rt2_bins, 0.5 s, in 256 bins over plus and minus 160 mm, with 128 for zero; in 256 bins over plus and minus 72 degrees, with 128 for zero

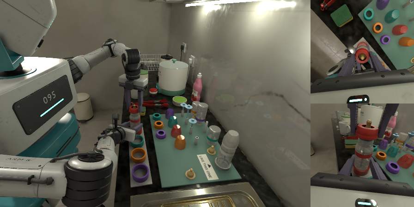R 323 293 57, 20 91 -37, 97 -22 -1, 54. L 322 293 162, 0 0 -100, 96 -27 0, 55. Base. Camera 498 -359 589, -9 86 -51, 99 12 3

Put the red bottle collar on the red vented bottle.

0 128 128 128 128 128 128 168 129 128 122 128 128 128 162 128 128 128
